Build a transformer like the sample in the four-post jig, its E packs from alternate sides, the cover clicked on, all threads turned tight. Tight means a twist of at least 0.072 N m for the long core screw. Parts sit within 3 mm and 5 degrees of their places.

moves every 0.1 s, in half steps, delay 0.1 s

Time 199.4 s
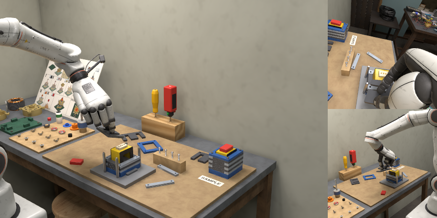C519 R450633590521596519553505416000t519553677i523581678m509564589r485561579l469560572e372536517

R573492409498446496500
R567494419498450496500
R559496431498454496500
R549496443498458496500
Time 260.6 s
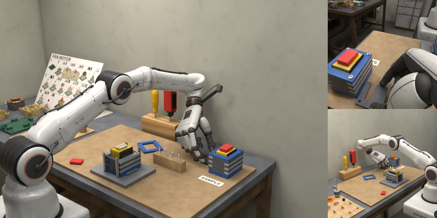C519 R537663595541587471438503422023t522538677i522601678m508561605r485557594l470556584e458590569

Rt500511497i501488497m500500497r500501497l500500498
Rt501518495i502482496m501500495r500500496l501500496
Rt501520495i502481496r500500496
Rm500500495r500500496l501501496
Rm500500496r500501496l501501496
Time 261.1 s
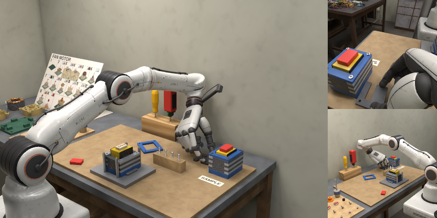C519 R537663595541587471438503422021t522538677i522598678m509561601r486557590l470556581e458590569

Rm500500496r500501496
Rm500500496r500501496l500501497
Rm500500496r500501496l500501497
Rm500500496r500501496l500501497
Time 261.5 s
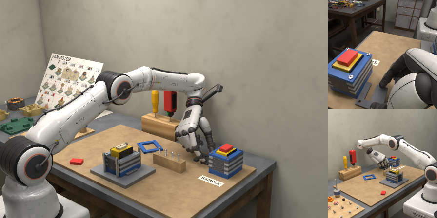C519 R537663595541587471438502422021t522537677i522598678m509562595r486558585l470557577e458590569

R497498501m500501496r500501497l500501497
R493492503
R485480509t501518495i501485496m500502498r499502498
R480470513t501515496i501487497
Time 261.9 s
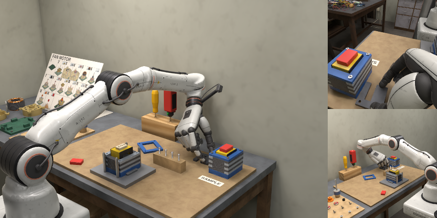C519 R536663595540587471438502422021t521538677i522598678m509562590r486559581l469559573e457590569

R485468509500494500500t502517495i502484496r500502499
R492470502500486500500t501515497i501486497
R496450495500470500500t501513497i501488497r500501499
R495430492500454500500t502516496i502486496
